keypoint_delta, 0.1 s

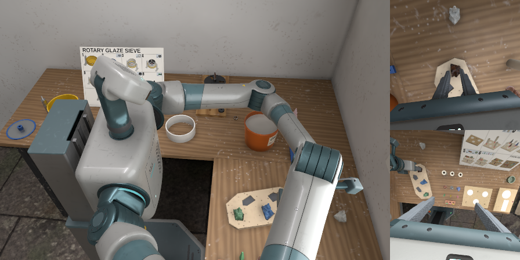R 190 698 327, 0 100 0, -14 0 -99, 128. L 333 1038 613, 0 100 0, -10 0 -99, 30. Base. Camera 1096, -3 72 69, 100 3 0

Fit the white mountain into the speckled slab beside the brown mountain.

R500500500499500500499499500 L499492500501501500501501500 B500500500
